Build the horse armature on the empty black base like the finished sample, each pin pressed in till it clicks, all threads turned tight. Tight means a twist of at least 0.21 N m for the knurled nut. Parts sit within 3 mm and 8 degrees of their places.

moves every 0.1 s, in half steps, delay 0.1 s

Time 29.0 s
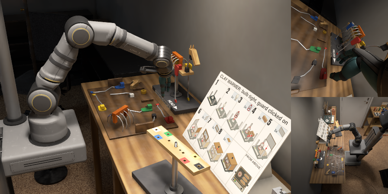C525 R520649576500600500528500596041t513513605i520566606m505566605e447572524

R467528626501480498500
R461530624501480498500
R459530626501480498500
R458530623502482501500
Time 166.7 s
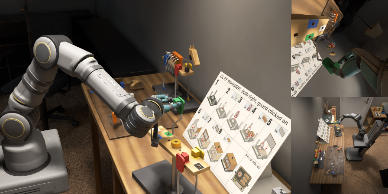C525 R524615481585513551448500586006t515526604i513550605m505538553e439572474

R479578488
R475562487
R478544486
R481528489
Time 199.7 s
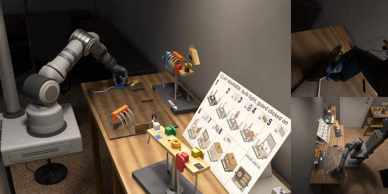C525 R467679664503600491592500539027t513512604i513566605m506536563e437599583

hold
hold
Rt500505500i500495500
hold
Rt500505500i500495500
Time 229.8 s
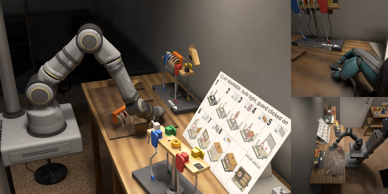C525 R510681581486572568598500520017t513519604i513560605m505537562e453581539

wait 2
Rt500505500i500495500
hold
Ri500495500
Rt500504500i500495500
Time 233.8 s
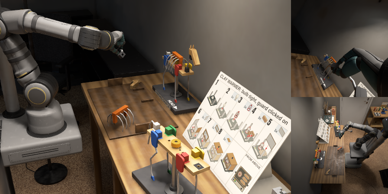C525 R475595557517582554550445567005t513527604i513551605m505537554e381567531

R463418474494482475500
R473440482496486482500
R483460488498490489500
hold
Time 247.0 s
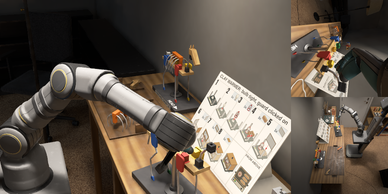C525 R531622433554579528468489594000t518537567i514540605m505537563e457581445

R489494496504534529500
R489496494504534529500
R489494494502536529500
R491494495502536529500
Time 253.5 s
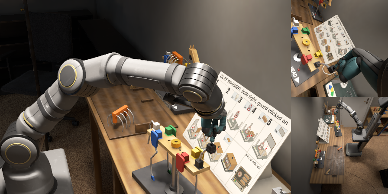C525 R543611429500600500565500576000t518537567i514543605m505537563e462579445

R442500562i500497499
R435514568i500496499
R440534561
R460564541i500499500
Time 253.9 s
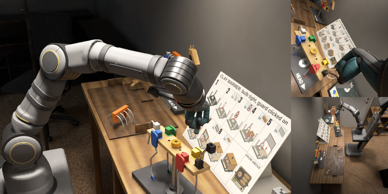C525 R533612439500600500565500576000t518537567i514541605m505537563e451571451

R479582522
R494580506
R499562502
R501544498
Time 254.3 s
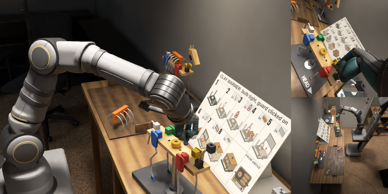C525 R529625443500600500565500576000t518537567i514540605m505537563e444567453

R500532500
R504530501
R507530505
R506530506
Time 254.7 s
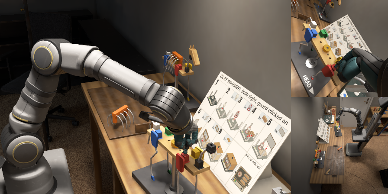C525 R529631444500600500565500576000t518537567i515539604m505537563e445568453

R505536504
R504536501
R500532500i499504502
R498520495499498504500i499508503
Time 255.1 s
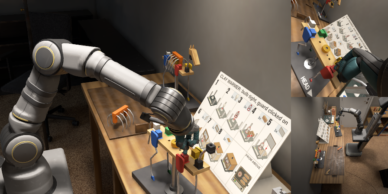C525 R530632445501600501565499576000t518537567i516534602m505537563e446568454

R495506492
R493490491i499507503
R494480494i498508503
R504478501i499507502
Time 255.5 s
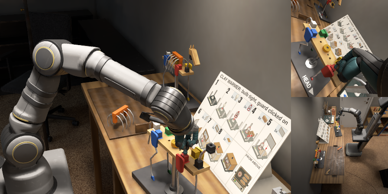C525 R529631444500600500564500577000t518537567i515540605m505537563e446569453

R514482507i500501500
R529492515i500498500
R537496520
R537500522
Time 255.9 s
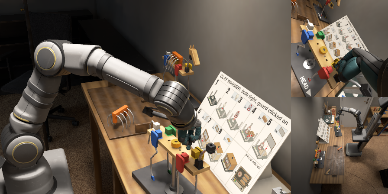C525 R533628446500600500564500577000t518537567i514540605m505537563e448570454

R530502517
R517508511
R509518503
R505526504i500499500
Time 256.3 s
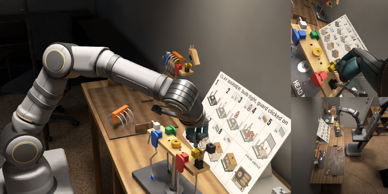C525 R537629448499600500564500577000t518537567i514541605m505537563e451571455

R505532504
R504530506
R503536503i500502501
R502534501
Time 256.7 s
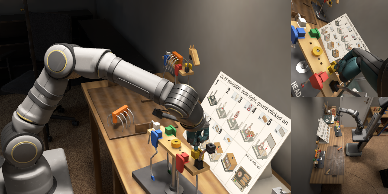C525 R538632449501600500564499576000t518537567i515536603m505537563e452572456

R500532500i499504502
R497520497i499508503
R494506494i498509503
R492490493499500502500
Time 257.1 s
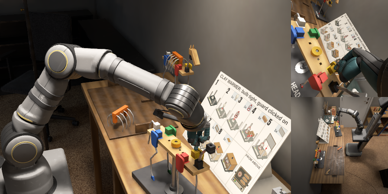C525 R538632449500600500564499577000t518537567i515535603m505537563e453572456

R494480494i499508503
R497478497i499506502
Ri500502500
Ri500498499
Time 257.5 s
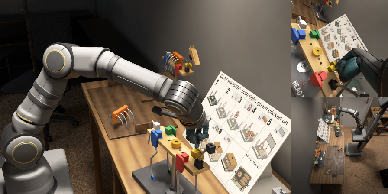C525 R537629448500600500564500576000t518537567i514543606m505537563e451572455

hold
Ri500497499
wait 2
Ri500499500
R503502499
Ri500501500
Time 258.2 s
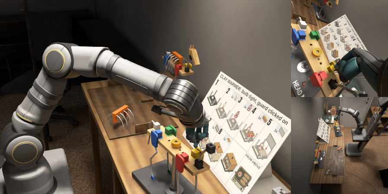C525 R537629448500600500564500577000t518537567i515539604m505537563e451571455

Ri500501500
R500500500
hold
hold
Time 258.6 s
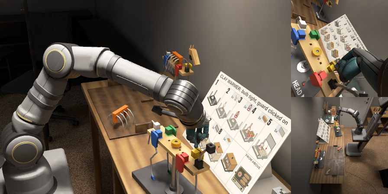C525 R537629448500600500564500577000t518537567i515540604m505537563e451571455

R494498511
R487498525
R472496549
R460496569
R450496586
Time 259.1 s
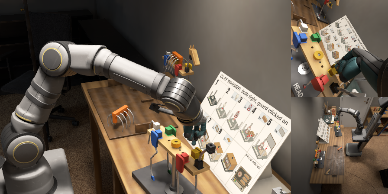C525 R535629451500600500564500577000t518537567i515540604m505537563e448570456

R445496593
R444498595
R449498588
R460500569
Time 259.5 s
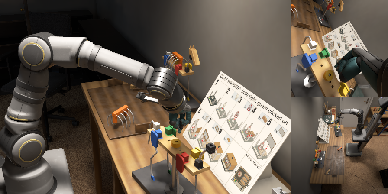C525 R525628467500600500564500576000t518537567i515540604m505537563e435565454

R474500548
R487508525
R494518511
R499526502
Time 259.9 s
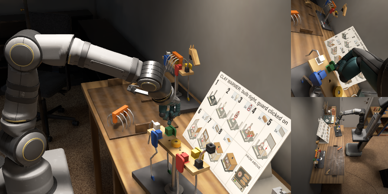C525 R519628477500600500564500576000t518537567i515540604m505537563e430563451

R502532501
R503532503
R502536501500500500500i499504502
R503534499i499505502
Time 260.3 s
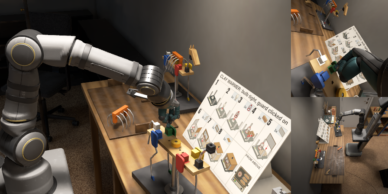C525 R519632478500600501564499576000t518537567i515537603m505537563e430563452

R499530497i499505502
R498518495i499507503
R496504494i498508503
R496490492i498509503
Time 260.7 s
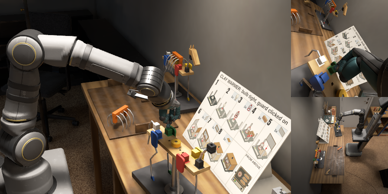C525 R520632478501600501565499576000t518537567i516535602m505537563e431563452

R496478494i499507502
R494476494
R486482491i500502501
R475492482
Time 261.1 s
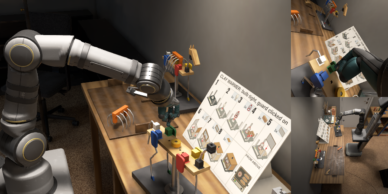C525 R519629477500600501565500576000t518537567i515539604m505537563e429563450

R467496480i500501500
R465498479
R473500482
R483508488i500499500
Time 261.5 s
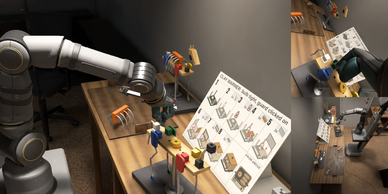C525 R514628474500600501565499576000t518537567i515540604m505537563e424562444

R494518494i500498500
R500528500i500499500
R503532503
R503532503i500501500
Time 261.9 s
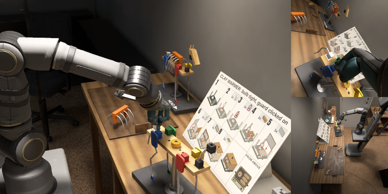C525 R512631473500600501565500576000t518537567i515539604m505537563e422562443

R501534503
R500534500i499503501
R500530500
R499518497i499505502
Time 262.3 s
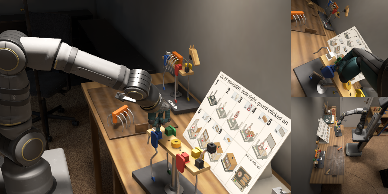C525 R512632473501600502565498576000t518536568i515535603m505537563e424562444

R504502499500500500500i499506502
hold
Ri499506502
Ri499507502
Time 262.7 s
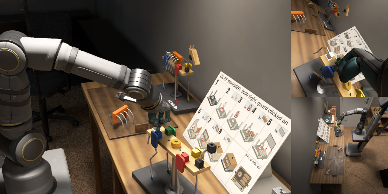C525 R512632473501600502565498576000t518536568i515535603m505537563e423562444

Ri498508503
R504500501
R503494499i498508503
R501490498497500501500i498509503
R499484497i498508502
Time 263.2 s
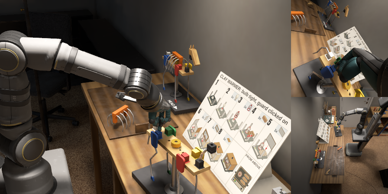C525 R512631473501600502565498576000t518537567i514541605m505537563e423562443

R497484497497500501500i499500500
Ri501496499
hold
hold
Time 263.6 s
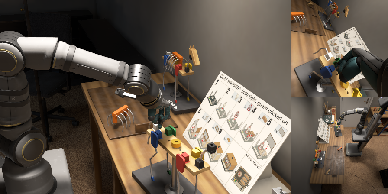C525 R512629473500600500565500576000t518537567i514542605m505537563e422562442

R500498511
R499498521i500499500
R495496538499498502500
R493498549
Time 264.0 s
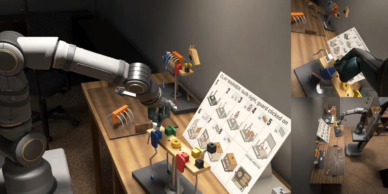C525 R512629475500600500565500576000t518537567i515541605m505537563e422562442

R493498549
R495500538502500501500
R496508522
R501518509
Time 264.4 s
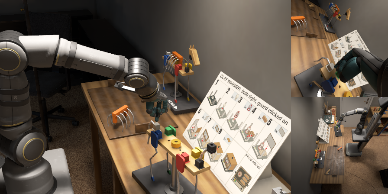C525 R510628483499600500564500577000t518537567i515540605m505537563e422562444

R504528506
R507530505
R507532505
R505536504
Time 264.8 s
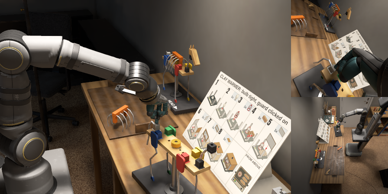C525 R511631484500600501564499577000t518537567i515537604m505537563e424562445

hold
Ri499505502
R503500499500500500500i499506502
R503500499i498509504
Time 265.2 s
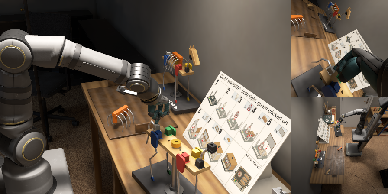C525 R512632485500600502565499576000t518537567i516532601m505537563e425562447

hold
Ri498509504
Ri498509503
Ri498509503
